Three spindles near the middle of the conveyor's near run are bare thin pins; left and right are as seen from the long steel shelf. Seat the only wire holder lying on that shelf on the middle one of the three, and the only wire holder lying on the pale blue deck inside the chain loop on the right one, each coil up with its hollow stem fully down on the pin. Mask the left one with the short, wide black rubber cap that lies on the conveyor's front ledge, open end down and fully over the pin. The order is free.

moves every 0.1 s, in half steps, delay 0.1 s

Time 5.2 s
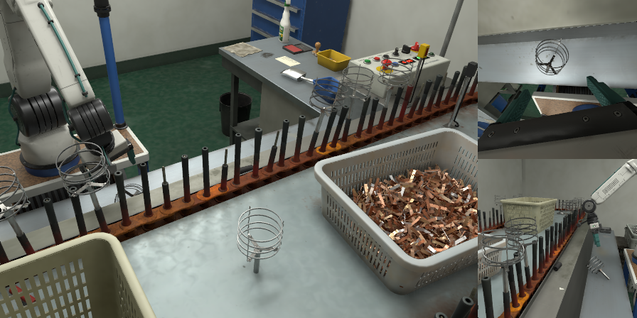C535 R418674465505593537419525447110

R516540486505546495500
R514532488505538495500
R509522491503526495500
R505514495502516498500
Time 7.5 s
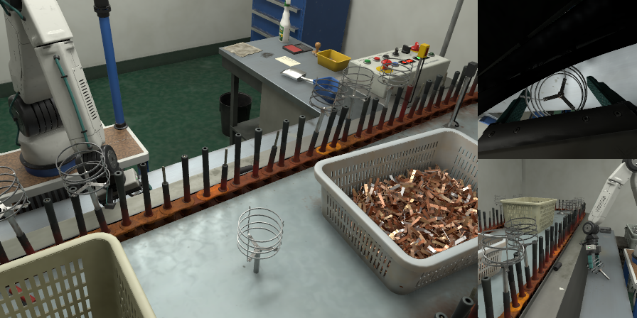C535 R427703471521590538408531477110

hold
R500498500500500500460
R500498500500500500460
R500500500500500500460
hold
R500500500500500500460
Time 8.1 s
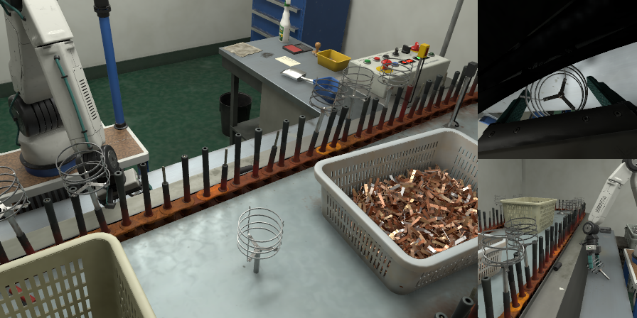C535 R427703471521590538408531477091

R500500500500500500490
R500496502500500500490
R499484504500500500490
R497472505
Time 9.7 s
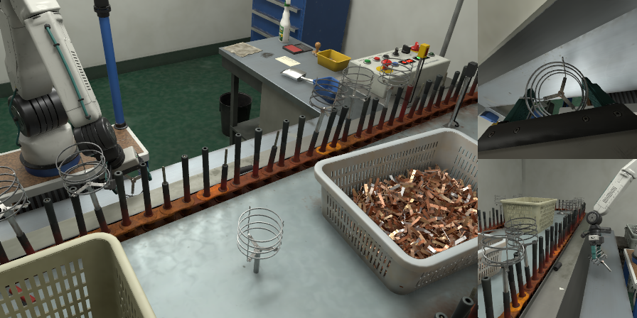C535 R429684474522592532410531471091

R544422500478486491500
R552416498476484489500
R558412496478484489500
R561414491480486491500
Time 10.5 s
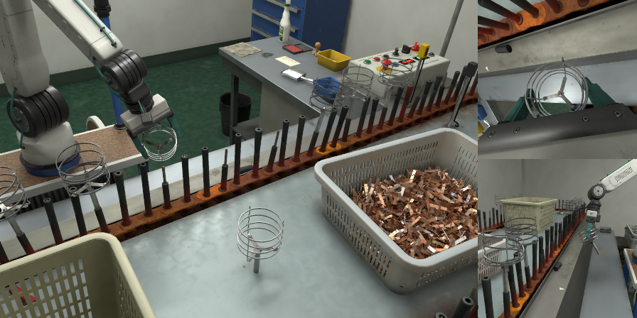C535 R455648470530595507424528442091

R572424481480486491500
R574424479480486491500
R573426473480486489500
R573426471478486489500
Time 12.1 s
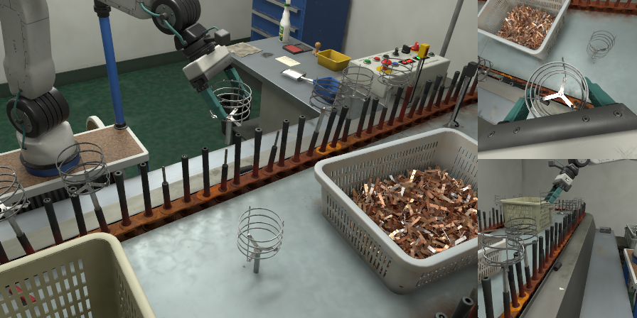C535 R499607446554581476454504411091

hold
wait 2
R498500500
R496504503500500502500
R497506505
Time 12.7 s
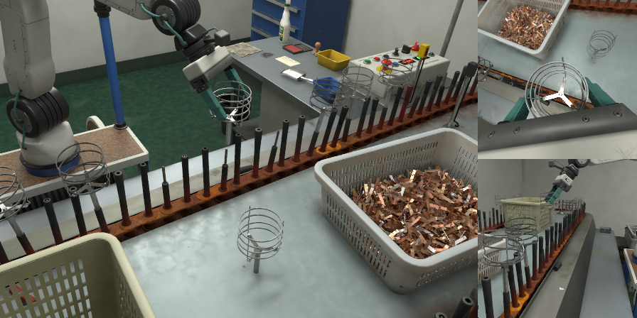C535 R498608446554581476454504411091

R499508504
R498510502
R500510500
R500508500
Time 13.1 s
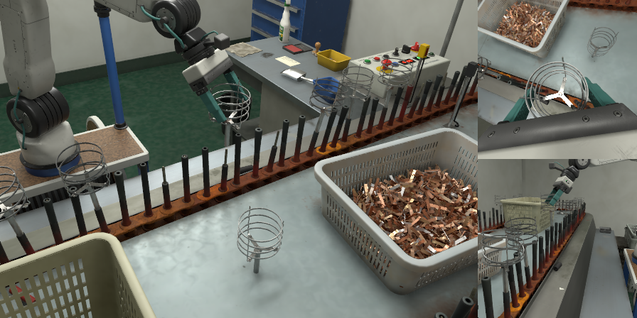C535 R498610447553581476454504411091

R500510500
R498510502
R498510502
R498510500
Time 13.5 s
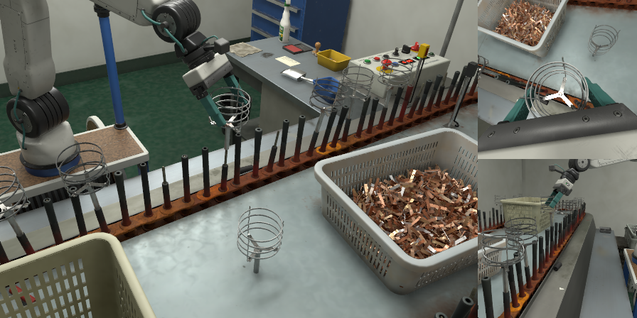C535 R498612447553581476454504411091

R500510500
R500510500
R500510502
R500510500
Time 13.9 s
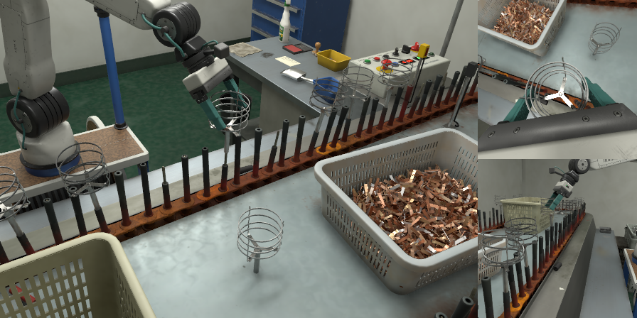C535 R498615447553581476454504411091

R498510500
R498510500
R498510502
R500510502
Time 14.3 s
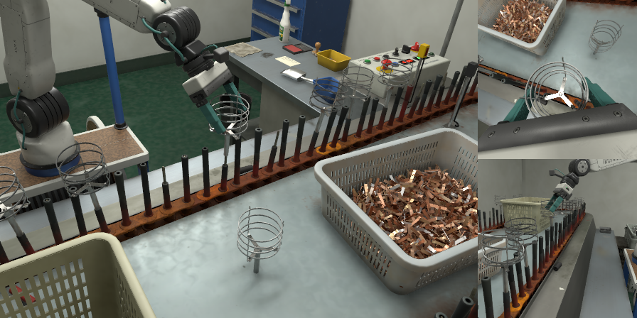C535 R498617447553581476454504411091

R500510500
R500510500
R498510500
R498510502
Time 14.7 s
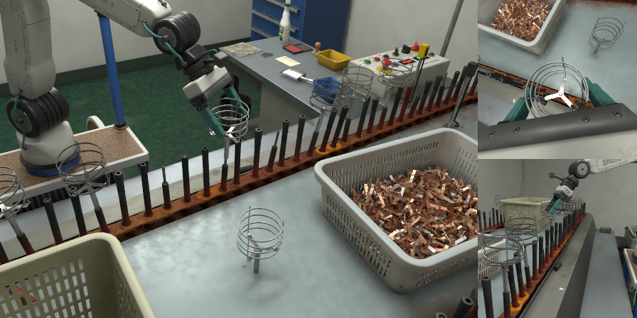C535 R498620447553581476454504411091

R498510502
R500510502
R500510500
R500510500
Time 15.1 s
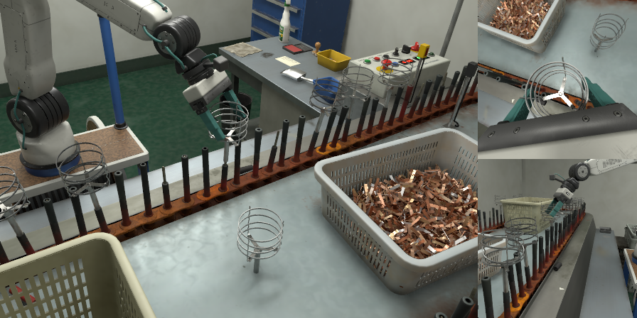C535 R498622448553581476454504411091

R498510500
R498510500
R500510500
R500510502
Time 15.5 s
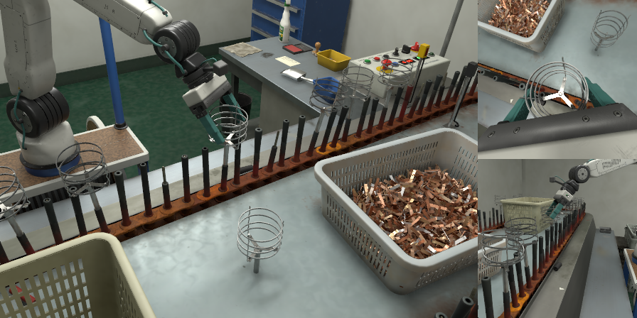C535 R497624448553581476454504411091

R498510502
R498510502
R500500500
hold
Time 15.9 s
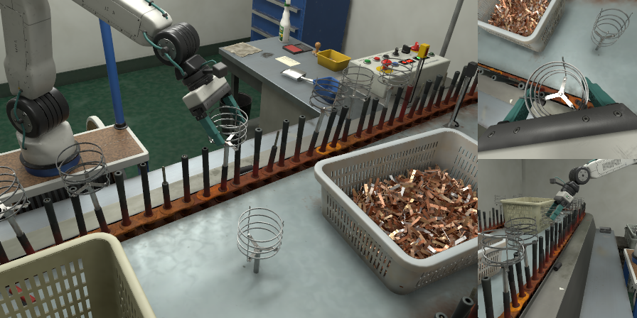C535 R497625448553581476454504411091

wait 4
R500498500500500500519
hold
hold
hold
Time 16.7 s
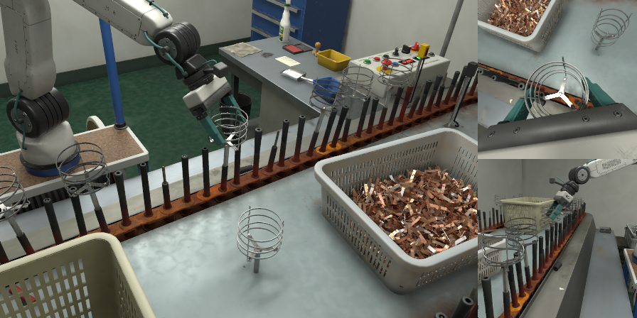C535 R497625448553581476454504411102

hold
hold
hold
hold
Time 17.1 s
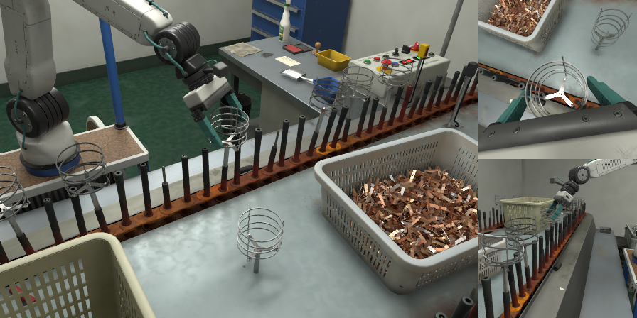C535 R497625448553581476454504411110

hold
R488484504
R479466509
R475450512
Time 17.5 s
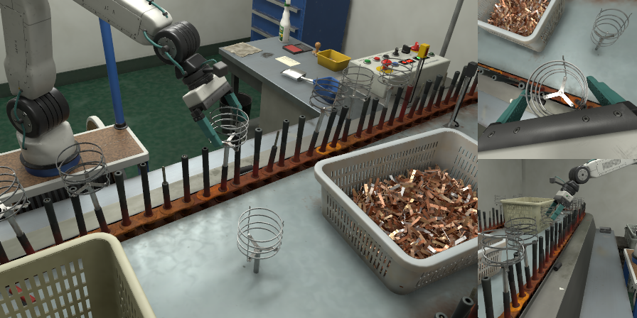C535 R496622448553581476454504411110

R475444510
R484442500500502502500
R500448488
R519462467500504500500
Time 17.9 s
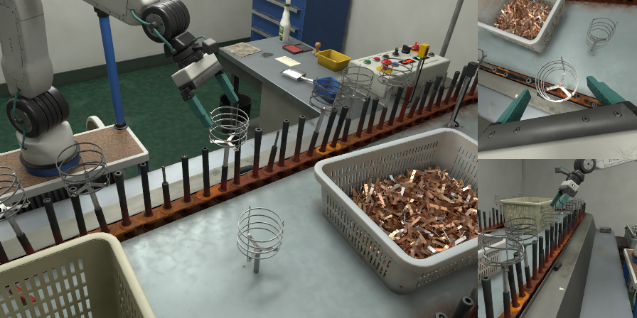C535 R492610449553581475453504412110

R533476449498506500500
R544496429498506502500
R549510416500506500500
R543524409498506500500
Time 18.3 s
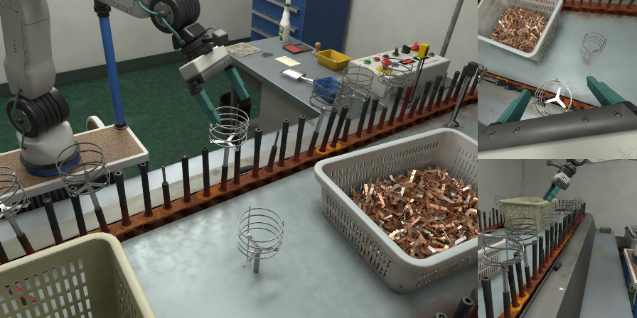C535 R500607436551582473450503414110

R533532406498508500500
R521544406498508500500
R511552411498508500500
R502558419498508500500
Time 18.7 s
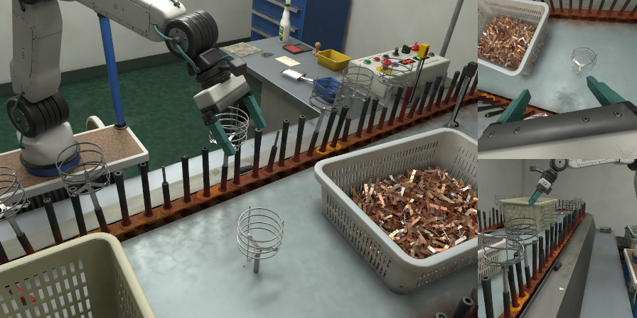C535 R506615416549582470445502416110

R495562424498508500500
R491556439498508500500
R491548453498506502500
R492532471
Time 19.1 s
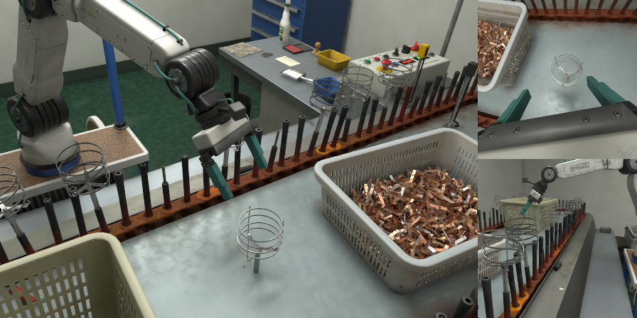C535 R505628401546582466440501420110

R493518483500502500500
R497508492
hold
R500500500
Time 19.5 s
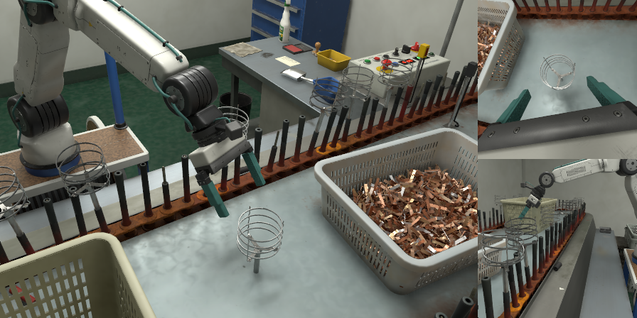C535 R504632397545582466439500421110

hold
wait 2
R507514493498500500500
R514530486
R523546480
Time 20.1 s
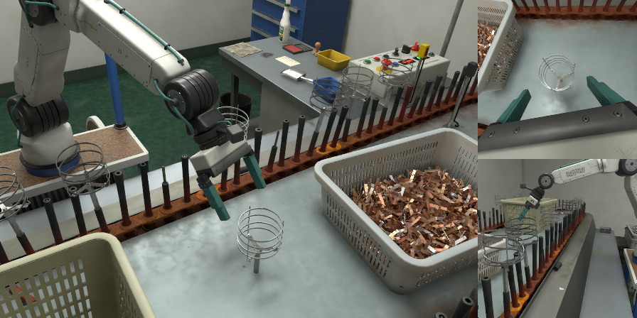C535 R506635395545582465439500421110

R527552478500500498500
R529554478
R527548478
R524542482
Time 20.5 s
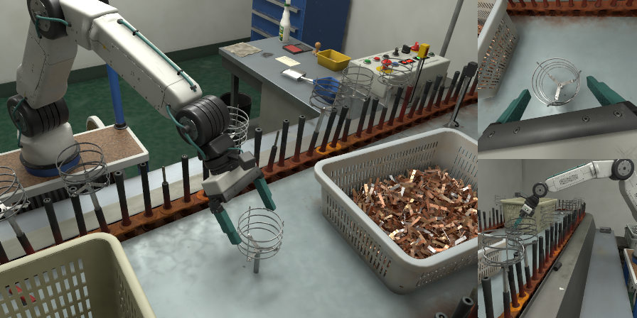C535 R512648390546582465439500421110

R516530488
R509516493
R505508495
hold
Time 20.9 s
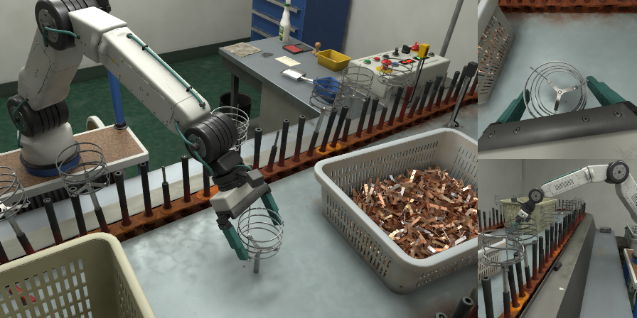C535 R514651388546582465439500421110

R500502500
R500500500500500500460
R500500500500500500460
R500500500500500500460
hold
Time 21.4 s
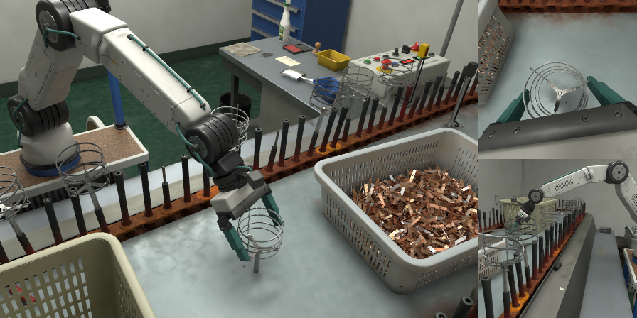C535 R515651388546582465439500421092

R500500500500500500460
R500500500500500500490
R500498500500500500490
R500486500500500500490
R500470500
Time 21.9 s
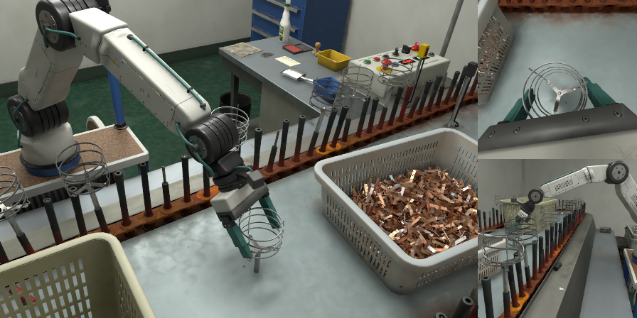C535 R515651388546582465439500421092

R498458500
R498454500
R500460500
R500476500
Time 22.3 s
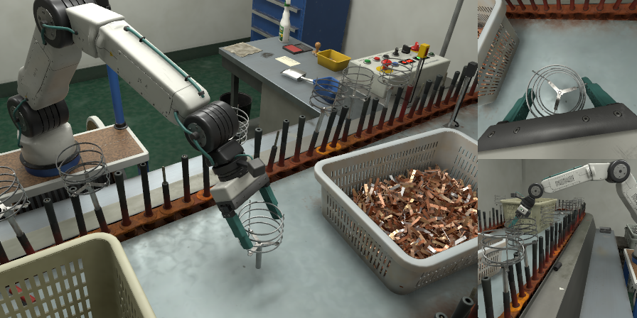C535 R514642388546582465439500421093

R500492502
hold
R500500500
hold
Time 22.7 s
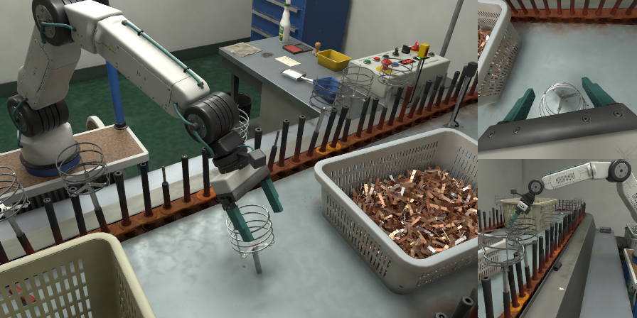C535 R514640388546582465439500421092

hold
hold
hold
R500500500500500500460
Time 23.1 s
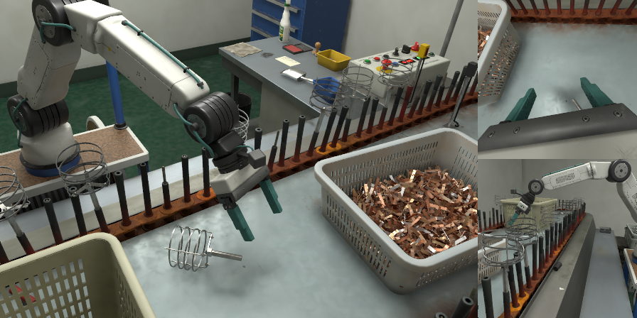C535 R514640388546582465439500421081

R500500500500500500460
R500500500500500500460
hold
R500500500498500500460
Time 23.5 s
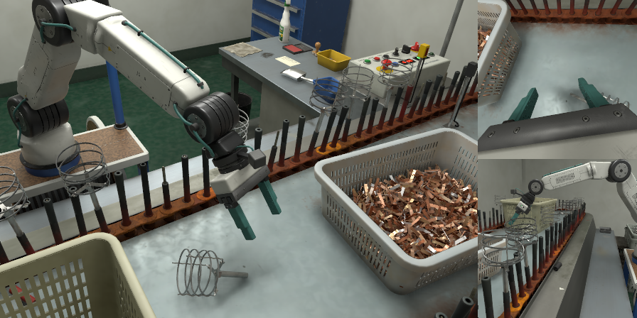C535 R514640388546582465439500421049

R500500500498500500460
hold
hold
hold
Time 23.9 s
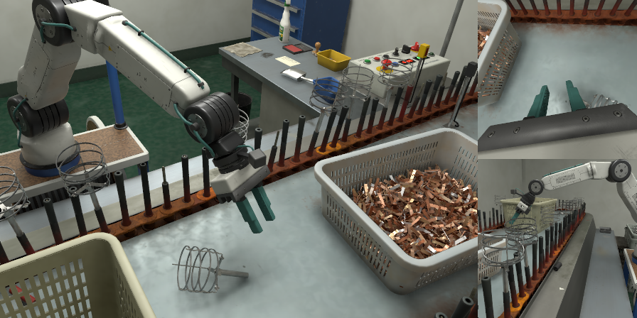C535 R514640388546581464439499421003

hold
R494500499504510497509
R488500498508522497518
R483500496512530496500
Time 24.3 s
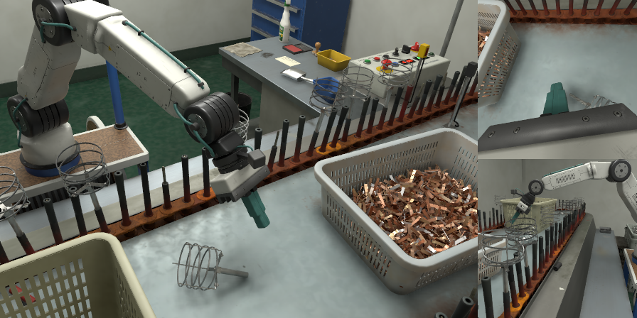C535 R514640388545582464435502424000

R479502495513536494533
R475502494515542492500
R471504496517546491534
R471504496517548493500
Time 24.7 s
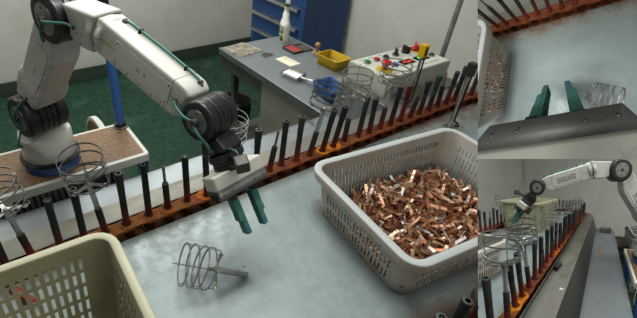C535 R509641387538584460416513447046

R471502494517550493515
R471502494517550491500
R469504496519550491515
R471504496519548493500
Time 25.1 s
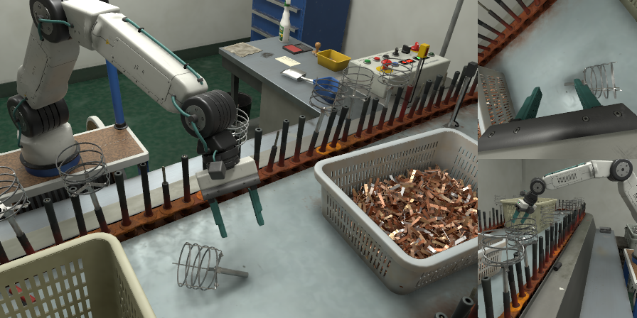C535 R502642386528587460404523484077

R471504496517548493513
R471504496517550491500
R471502496517550491509
R471504496517550493500
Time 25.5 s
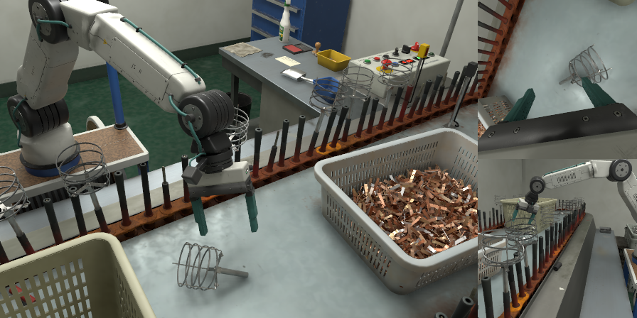C535 R496643385518591463407529524101

R471504498519550493506
R472504500519548491500
R471502498517548491500
R471504498517548493500
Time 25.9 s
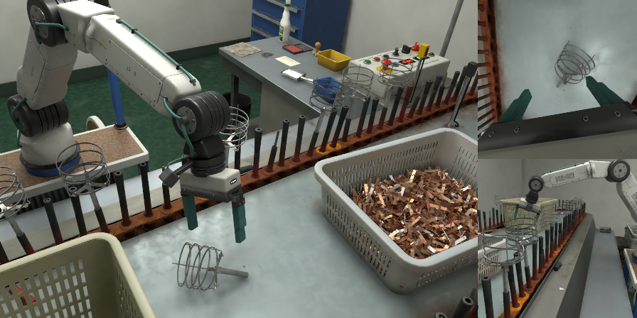C535 R489643385512595471426528561107

R473504498517548493503
R474504500517548491500
R476504499517544491500
R480502499513536494500
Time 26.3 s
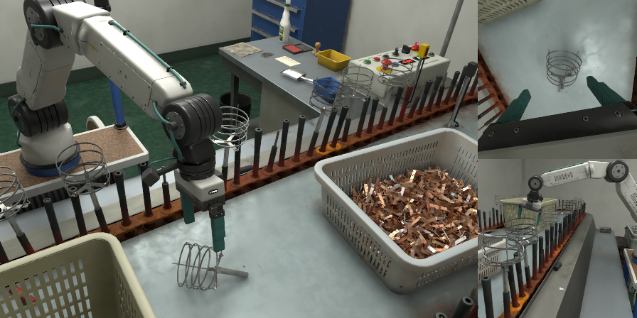C535 R483644384508598480455522587110

R486502498510530497500
R488500500508520497500
R494500499506512497500
hold
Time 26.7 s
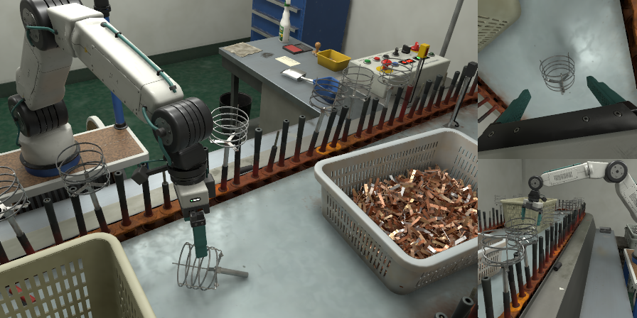C535 R480644384508599486474516595110

hold
R498500502
hold
hold
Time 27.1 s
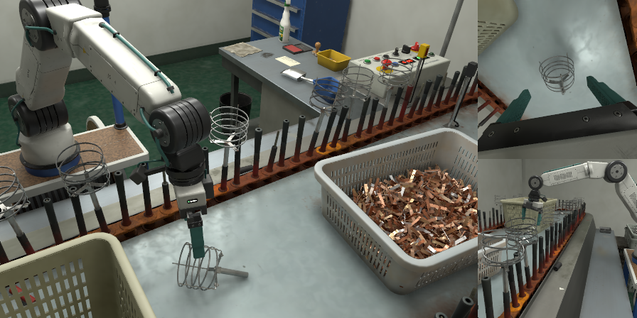C535 R480645384508599486475516596110

hold
R502516498500502502500
R506536497498504502500
R507552495498504502500
R505560493498504502500
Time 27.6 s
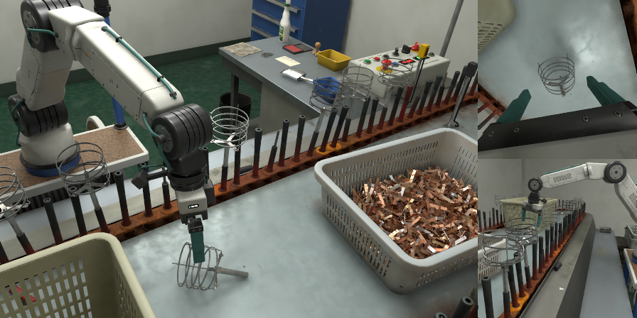C535 R481650384507599485476516596110

R503568492
R503560492
R503548492
R501536494
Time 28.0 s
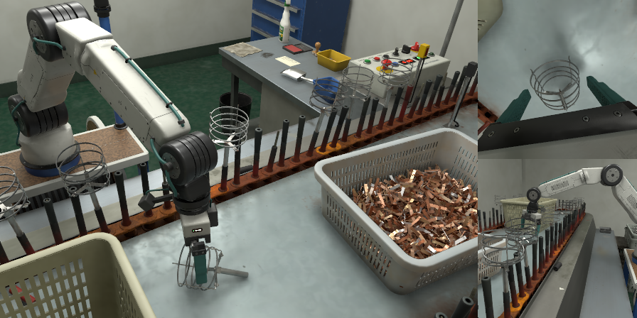C535 R482664382505599485478516596110

R500520498
R500512500
R502504500
hold
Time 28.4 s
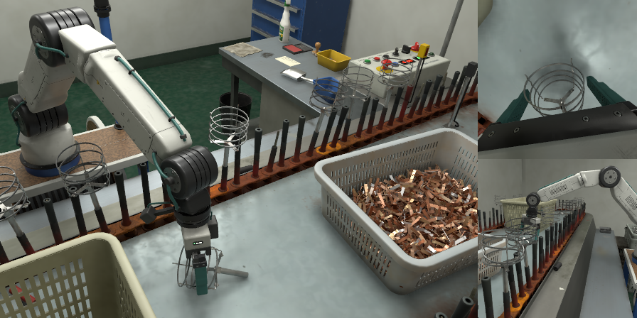C535 R482668381505599485478516596110

hold
R500498500500500500460
R500500500500500500460
R498500500500500500460
R498500500500500500460
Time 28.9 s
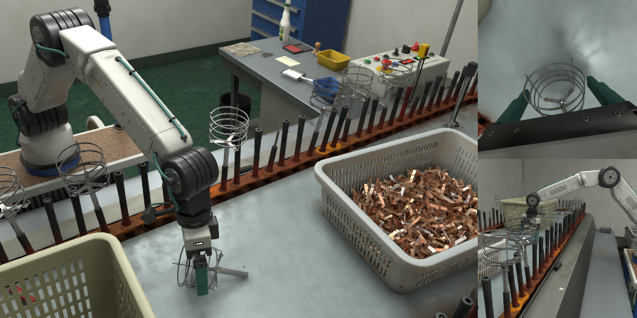C535 R482668381505599485478516596091

R500498500500500500490
R500498500500500500490
R500498500500500500490
R500486500
R500470500
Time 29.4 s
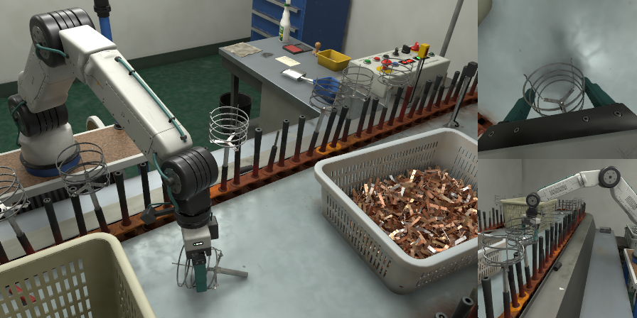C535 R482668381505599485478516596091

R500458500
R500456500
R500462500
R500474502
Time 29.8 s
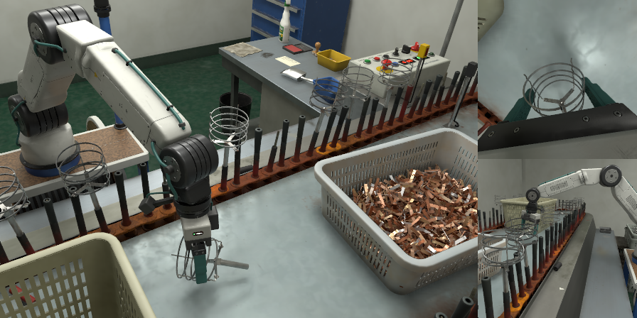C535 R482659381505599485478516596091

R500488500
hold
hold
hold
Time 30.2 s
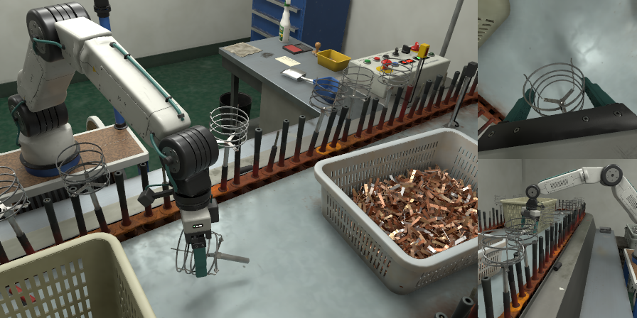C535 R482657381505599485478516596091

R492482513495492505500
R484464527487482510500
R477448538482476513500
R472440542478470517500
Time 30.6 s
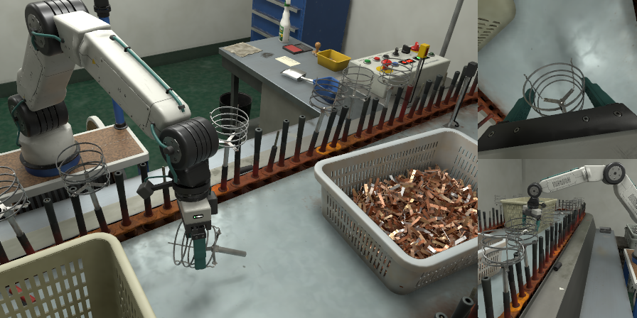C535 R479652385502598479468521592091

R469426551475464522500
R467420553473460524500
R467416549471458524500
R466418545471460522500
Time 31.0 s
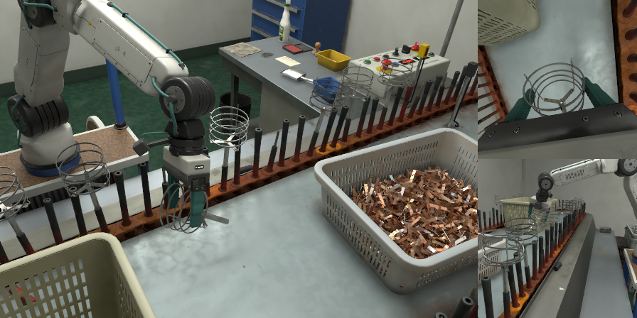C535 R472633397495590456436531570091

R470422545471460522500
R472424542471460524500
R474430542471460524500
R476436542471458524500
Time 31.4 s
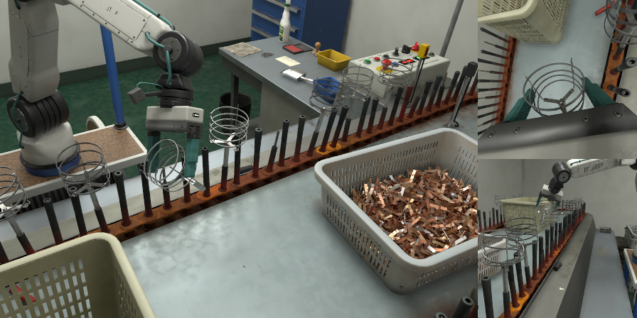C535 R466618406496579438415530543091

R480444541471458522500
R482452541471460522500
R484462543471460522500
R488472542473462522500
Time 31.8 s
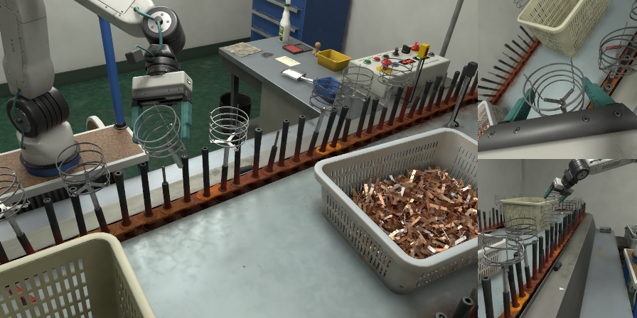C535 R462606415506563422402519508091

R491488538477468520500
R494502531482474515500
R496510525487480510500
R496514515491488507500
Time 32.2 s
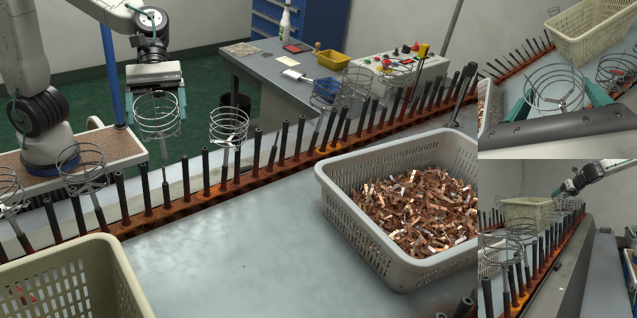C535 R460605423518550415402504481091

R499514508
R498514502
R500508500500500500500
R500502500
